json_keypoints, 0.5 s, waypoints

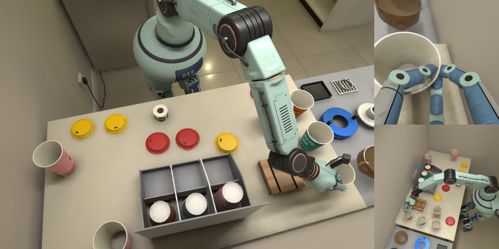R 758 73 89, 58 60 -56, 64 -76 -15, 0, tips 0 -9 147, 5 4 147, -7 4 147. Base. Camera 637 -426 823, -39 28 -88, 58 82 0
{"arm": {"points": [689.1, 1.7, 156.5, 752.0, 80.7, 90.9, 764.7, 65.5, 87.9], "thumb": [0.0, -9.3, 147.0], "index": [5.1, 3.9, 147.2], "middle": [-6.9, 3.9, 146.8]}, "base": [0.0, 0.0, 0.000]}

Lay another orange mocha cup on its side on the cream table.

{"arm": {"points": [675.3, -3.5, 184.6, 738.2, 75.5, 119.0, 750.9, 60.3, 116.0], "thumb": [0.0, 1.9, 141.0], "index": [-7.6, -4.1, 137.8], "middle": [4.5, -2.6, 138.8]}, "base": [-0.5, -0.3, 0.000]}
